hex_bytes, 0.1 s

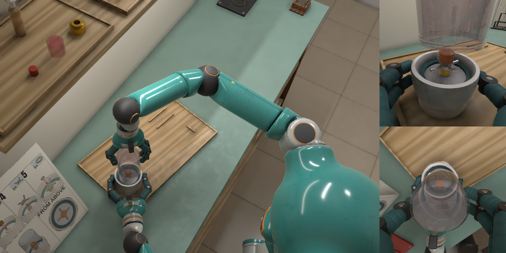R -83 1156 677, 1 100 -2, 96 0 29, 65, tips 0 -45 146, 12 37 147, -12 36 147. L -90 1268 666, -18 16 97, 98 -1 18, 84, tips 0 54 145, 12 -47 147, -12 -48 147. Base. Camera 1321, 7 82 57, 100 -9 0

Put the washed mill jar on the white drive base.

8037F38228008008009AC800800800800800800800800800800800800800800800725800800800800800800800800800800800800
